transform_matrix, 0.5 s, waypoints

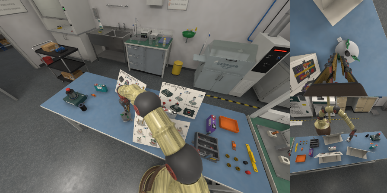R 540 508 109, 1 -1 -100, -82 57 -1, 12. Base. Camera 55 217 921, 65 15 -75, 22 -97 0
matrix: -0.573 -0.820 0.006 0.540 -0.820 0.573 -0.006 0.508 0.001 -0.009 -1.000 0.109; gripper: 0.012
base: 0.000 0.000 0.000

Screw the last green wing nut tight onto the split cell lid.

matrix: -0.483 -0.875 0.005 0.540 -0.875 0.483 -0.009 0.508 0.005 -0.009 -1.000 0.119; gripper: 0.019
